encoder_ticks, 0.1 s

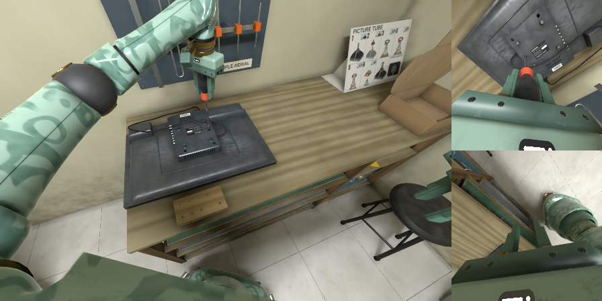R joints 95 81 -69 136 -124 125 101, 354 -328 968, 0 1 -100, -100 0 0, 30. L joints 94 19 -63 63 125 -141 -107, 627 172 956, -1 3 -100, 35 93 3, 35. Torso joints 238. Base. Head 11 53. Camera 182 14 1264, 59 12 -80, 20 -98 0
3134,2971,1267,3595,639,3476,3202,30,3120,2268,1330,2769,3472,444,831,35,238,0,0,2048,2178,2649

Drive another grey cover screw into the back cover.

3135,2970,1267,3594,638,3477,3202,30,3083,2252,1399,2776,3447,385,548,0,238,0,0,2048,2178,2648
